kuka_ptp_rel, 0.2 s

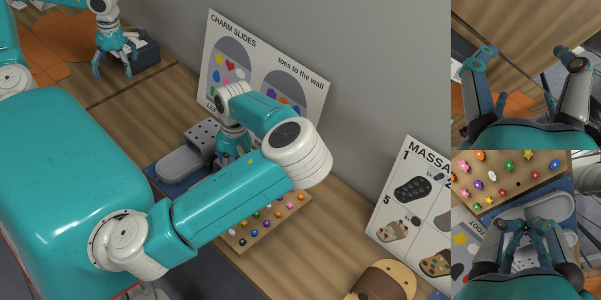R joints 118 50 -101 114 -66 67 146, 387 -114 113, -1 0 -100, -39 92 0, 11, tips 0 -12 123, 12 0 124, 0 12 123, -14 0 124. L joints 104 96 -87 128 -69 86 -36, 346 350 157, -1 0 -100, 6 -100 0, 109, tips 0 61 123, 61 0 123, 0 -61 123, -61 0 123. Torso joints 357. Base. Camera -151 -773 1075, 42 54 -73, 78 -62 -1

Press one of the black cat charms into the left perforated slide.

R: PTP_REL {A1 0.52, A2 -7.70, A3 1.72, A4 -6.04, A5 1.62, A6 0.53, A7 2.70}
R: GRIP(0.0)
R: SET_index({index_x -1.2, index_y 0.0, index_z -0.4})
L: PTP_REL {A1 0.03, A2 0.01, A3 0.02, A4 0.05, A5 0.01, A6 0.01, A7 0.05}
L: GRIP(108.2)
